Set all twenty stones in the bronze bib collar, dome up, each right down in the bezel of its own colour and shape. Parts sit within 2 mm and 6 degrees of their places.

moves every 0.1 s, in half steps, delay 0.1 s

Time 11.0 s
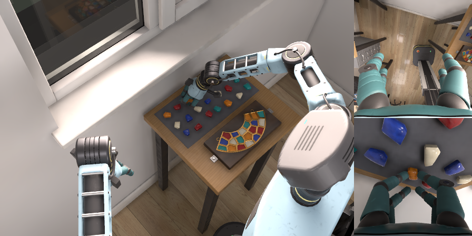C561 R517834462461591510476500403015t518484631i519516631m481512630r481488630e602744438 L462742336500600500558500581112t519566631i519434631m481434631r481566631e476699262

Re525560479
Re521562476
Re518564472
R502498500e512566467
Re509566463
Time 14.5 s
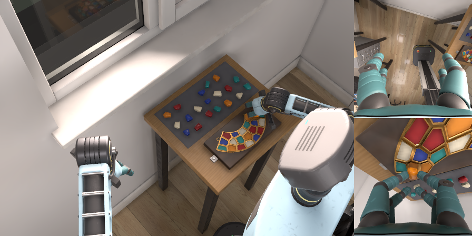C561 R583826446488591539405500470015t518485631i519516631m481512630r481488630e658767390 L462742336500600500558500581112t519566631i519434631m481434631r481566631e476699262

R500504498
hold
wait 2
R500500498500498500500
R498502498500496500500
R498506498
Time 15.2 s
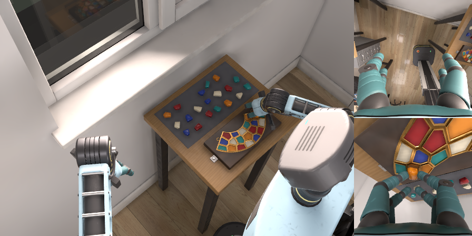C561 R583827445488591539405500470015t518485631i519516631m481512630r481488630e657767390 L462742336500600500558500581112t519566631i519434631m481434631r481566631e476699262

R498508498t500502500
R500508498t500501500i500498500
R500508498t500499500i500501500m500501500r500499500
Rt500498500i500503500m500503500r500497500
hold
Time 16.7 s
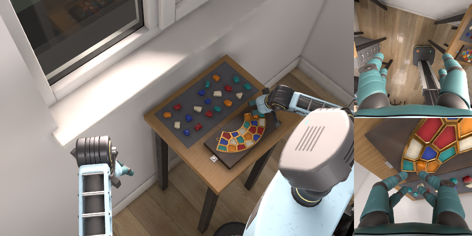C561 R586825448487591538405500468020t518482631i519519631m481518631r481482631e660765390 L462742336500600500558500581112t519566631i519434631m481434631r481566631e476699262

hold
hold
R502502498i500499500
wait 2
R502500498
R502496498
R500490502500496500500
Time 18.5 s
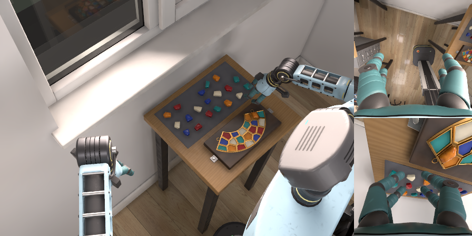C561 R580824465462592510472499404031t518476631i519524631m481524631r481476631e655749414 L462742336500600500558500581112t519566631i519434631m481434631r481566631e476699262

R483492570501392504500e413486586
R491494557504414502500
R497498542504436502500
R497510524502460500500
R497522510502478500500
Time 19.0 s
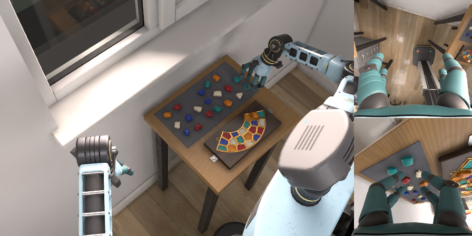C561 R578824477461591486534500406031t518476631i519524631m481524631r481476631e641750426 L462742337500600500558500581112t519566631i519434631m481434631r481566631e476699262

R498528502
R498526498
R500518498
R500512498
hold
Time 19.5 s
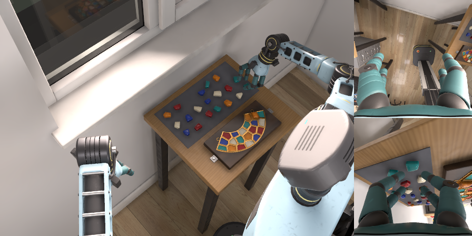C561 R577829478463591484540500408031t518476631i519524631m481524631r481476631e638754426 L462742336500600500558500581112t519566631i519434631m481434631r481566631e476699262

hold
hold
R500510498
R498520498
R499524496
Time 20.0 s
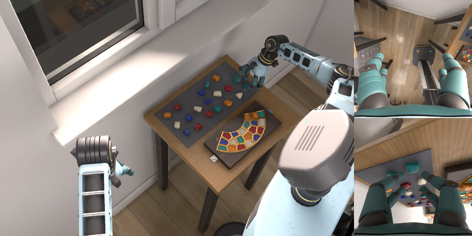C561 R577830478463591484540500408031t518476631i519524631m481524631r481476631e638754426 L462742336500600500558500581112t519566631i519434631m481434631r481566631e476699262

R499520496
R499514496
R500508498
hold
hold
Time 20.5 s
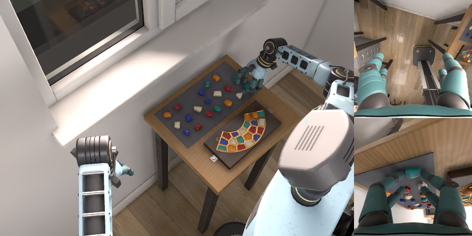C561 R577834478463591484540500408031t518476631i519524631m481524631r481476631e636756426 L462742336500600500558500581112t519566631i519434631m481434631r481566631e476699262

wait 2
R500498498t500499500
R500496498
hold
R500498498
hold
Rt500501500i500499500m500499500r500501500
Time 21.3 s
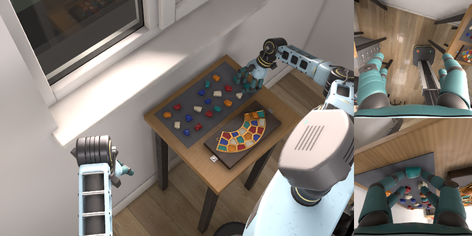C561 R577834478463591484540500408032t518476631i519524631m481524631r481476631e636756426 L462742336500600500558500581112t519566631i519434631m481434631r481566631e476699262

R502500496
Rt500505500i500495500m500494500r500506500
Rt500505500
Rt500505500i500495500m500494500r500506500
R500500498t500505500i500495500
Rt500503499i500495499m500495499r500505499
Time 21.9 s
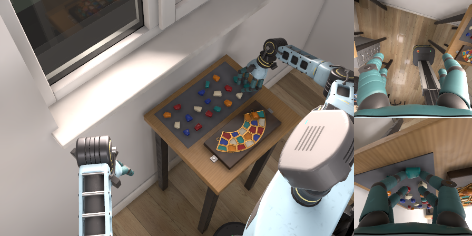C561 R577834478463591484540500408023t518481631i519520631m481518631r481482631e636756426 L462742336500600500558500581112t519566631i519434631m481434631r481566631e476699262

hold
R500498498t500504498i500493498m500495498r500505498
R500494498t500504499
R500484498
R500468496
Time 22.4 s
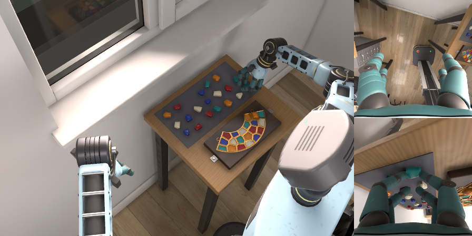C561 R577833478463591484540500408022t518482631i519520631m481513630r481487630e636756426 L462742336500600500558500581112t519566631i519434631m481434631r481566631e476699262

R505454489500502500500
R509444475500506500500
R514450451500512500500e560444487
R519462426498518500500e573458467
R524478404498522500500e580482443
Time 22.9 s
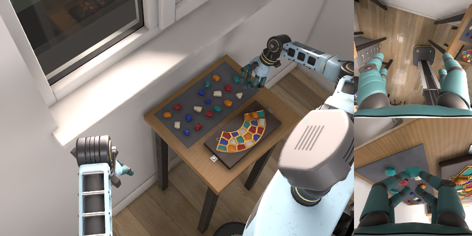C561 R578825474462591486536500407022t518482631i519520631m481512629r481488629e642749426 L462742336500600500558500581112t519566631i519434631m481434631r481566631e476699262

R530488391498526500500
R534492387500528500500
R536494388500530502500e573538384
R535496400500528500500e557550380
R528500417500524500500e538556388
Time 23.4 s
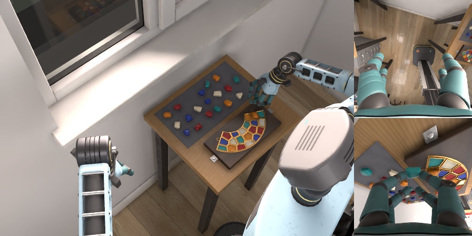C561 R583823453460591492519500402022t518482631i519520631m481512629r481488629e658749411 L462742336500600500558500581112t519566631i519434631m481434631r481566631e476699262

R520506440500518500500e519548414
R510512465e503540444
R504516482e496530469
R503518492
R502514496
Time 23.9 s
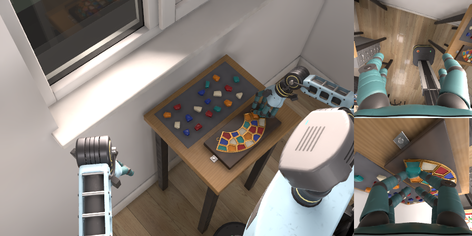C561 R586825444459591497509500400022t518482631i519520631m481512629r481488629e662759394 L462742336500600500558500581112t519566631i519434631m481434631r481566631e476699262

R502510496
hold
hold
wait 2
R500504500
R500508502t500502499i500495498
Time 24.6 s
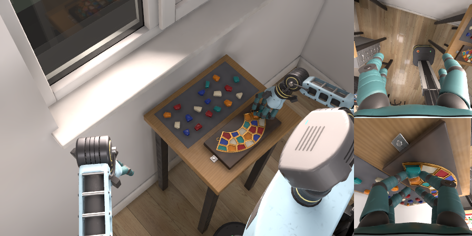C561 R586827444459591496509500400022t518482631i519520631m481512629r481488629e662759394 L462742336500600500558500581112t519566631i519434631m481434631r481566631e476699262

R500510502t500501500i500498500
Rt500499500i500501500m500501500r500499500
R502504500t500497500i500504500m500504500r500496500
Rt500497500
R500492498
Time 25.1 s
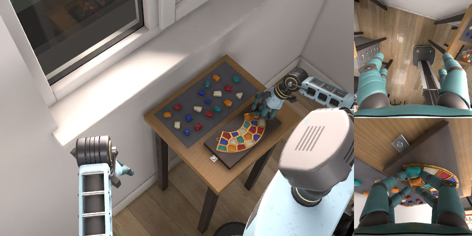C561 R586828444459591496509500400026t518479631i519522631m481514629r481486629e662760394 L462742336500600500558500581112t519566631i519434631m481434631r481566631e476699262

R501482494i500499500m500505501r500495501
R501476488i500499500m500505501r500495501
R504476480m500505501r500495501
R506484470e509500475
R506492468m500502501r500498501e506508468
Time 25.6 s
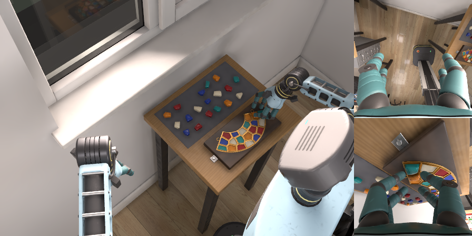C561 R586825443459591496509500400028t518478631i519522631m481520630r481480630e663759392 L462742336500600500558500581112t519566631i519434631m481434631r481566631e476699262

R503500472e500516468
R502508482e495520475
R501508490e494516485
hold
hold
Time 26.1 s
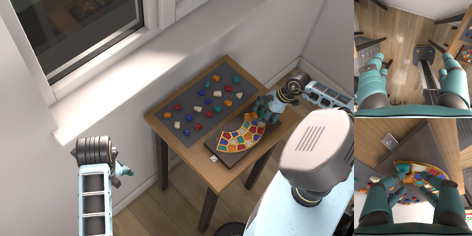C561 R587826439459591496509500400028t518478631i519522631m481522631r481478631e662762387 L462742336500600500558500581112t519566631i519434631m481434631r481566631e476699262

hold
R500500498
R500496498
R494490497t501500500
R482484496500496500500t501501500i500499500m500499500r500501500
R453484492500486500500t500503499i500495499m500495499r500505499
R417486488500474500500t500501500i500499500m500499500r500501500
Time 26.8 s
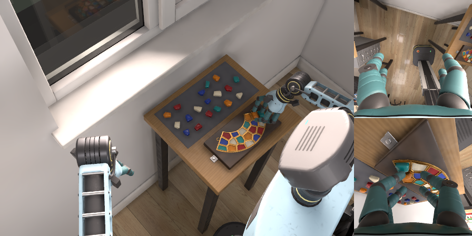C561 R585824438460591496510500401027t519478631i519522631m481521631r481479631e662762389 L462742336500600500558500581112t519566631i519434631m481434631r481566631e476699262

R371492480500460500500t500501500
R336496476500450502500
R314496475500442502500e370530635
R306496474500440500500e341546613
R312494475500440500500e322554583
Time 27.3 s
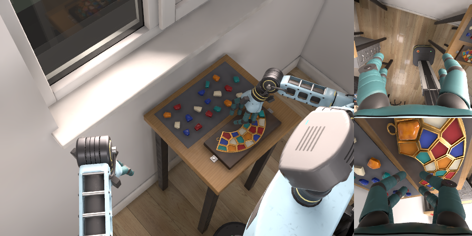C561 R557824434462591484539499408025t519480631i519521631m481520631r481480631e644767412 L462742336500600500558500581112t519566631i519434631m481434631r481566631e476699262

R324494476502444500500e320550554
R358496478502454502500
R393502483502466502500
R437514488
R469524492
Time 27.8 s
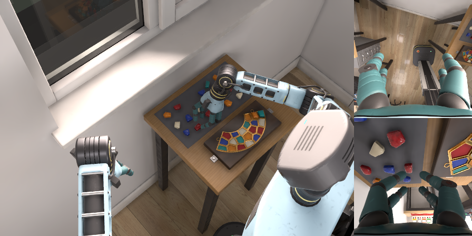C561 R528824431470591473566499425025t519480631i519521631m481520631r481480631e616774419 L461742336500600500558500581112t519566631i519434631m481434631r481566631e476699262

R489528495
R498528498
R500520498
hold
R500504498
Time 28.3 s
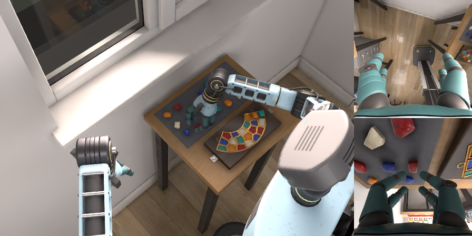C561 R526829430470591472567500426025t519480631i519521631m481520631r481480631e614775418 L462742336500600500558500581112t519566631i519434631m481434631r481566631e476699262

hold
hold
hold
R500512500500498500500
R500522500502496500500
R500526500
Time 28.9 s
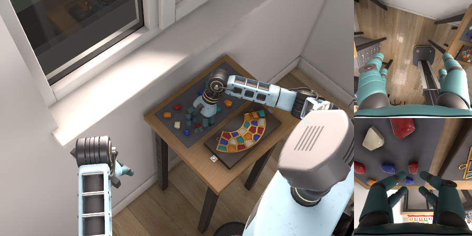C561 R525830430470591472568500426025t519480631i519521631m481520631r481480631e614775418 L462742336500600500558500581112t519566631i519434631m481434631r481566631e476699262

R500522500
hold
hold
hold
Rt500501500i500499500m500499500r500501500
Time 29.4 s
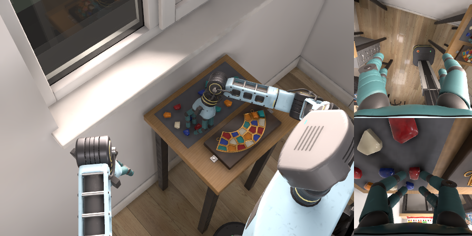C561 R525834430470591472569500427025t519480631i519521631m481520631r481480631e613776418 L462742336500600500558500581112t519566631i519434631m481434631r481566631e476699262

Rt500503499i500495499m500495499r500505499
R502502498
hold
Rt500502500i500497499m500497499r500503499
hold
R500500500
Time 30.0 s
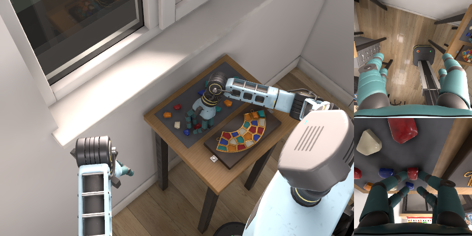C561 R525834430470591473569500427018t519482630i519517630m481515630r481485630e613776417 L462742336500600500558500581112t519566631i519434631m481434631r481566631e476699262

R500496500r500501500
R502490500t500501500i500497500m500499500r500501500
R502474498
R506460499t500502500m500499500r500501500
R521448497500496500500m500499500
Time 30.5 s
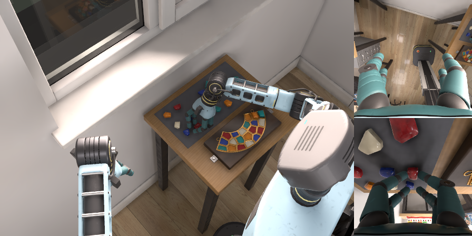C561 R525832430470591473569500427017t519483631i519516630m481514630r481486630e613775418 L462742336500600500558500581112t519566631i519434631m481434631r481566631e476699262

R539446495500490500500m500499500r500501500
R570456491498484500500t500503499i500497499m500499500r500501500
R596470490498478500500i500496499m500499500e578470506
R619484487498472500500m500499500r500501500e595462502
R629494486498470500500e601452498
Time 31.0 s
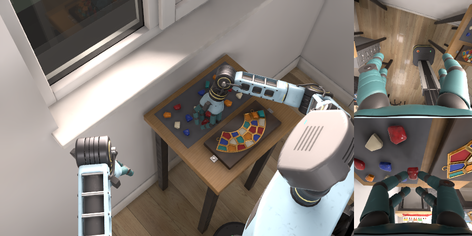C561 R534824429472591471573501432016t519484631i519516631m481513630r481487630e622772420 L461742336500600500558500581112t519566631i519434631m481434631r481566631e476699262

R633498486500468500500e601442498
R635500485500468500500
R635498485500466498500
R635498485498466498500e586426487
R633498486498468498500e576440473
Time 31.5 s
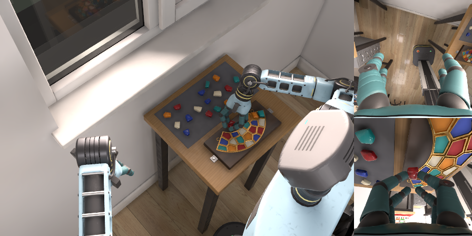C561 R562823426479591466587501450016t519484631i519516631m481512630r481488630e646757419 L462742336500600500558500581112t519566631i519434631m481434631r481566631e476699262

R627500486498470498500
R608502487500474498500
R584506490500480498500
R553510495500486498500
R529516498
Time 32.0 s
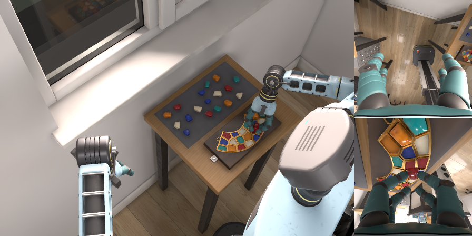C561 R583823424486591462594501466016t519484631i519516631m481512630r481488630e657751411 L462742336500600500558500581112t519566631i519434631m481434631r481566631e476699262

R514518498
R506516499
R502512498
hold
hold
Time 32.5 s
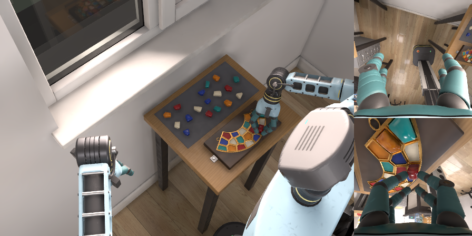C561 R586827424487591461595500468016t519484631i519516631m481512630r481488630e657751411 L462742336500600500558500581112t519566631i519434631m481434631r481566631e476699262

hold
hold
R502500496500504500500
R505502495500508500500
R505506495
R503508494t500501500i500497499
